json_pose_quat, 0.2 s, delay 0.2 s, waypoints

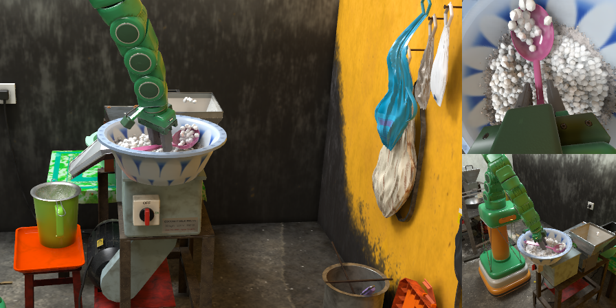R 637 69 777, 18 34 -92, 70 -71 -12, 30. Camera 479 -1682 1398, 18 92 -34, 98 -18 5
{"arm": {"position": [0.637, 0.069, 0.777], "rotation": [0.126, -0.912, -0.361, -0.147], "gripper": 0.030}}

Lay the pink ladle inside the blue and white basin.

{"arm": {"position": [0.636, 0.068, 0.780], "rotation": [0.125, -0.912, -0.361, -0.149]}}
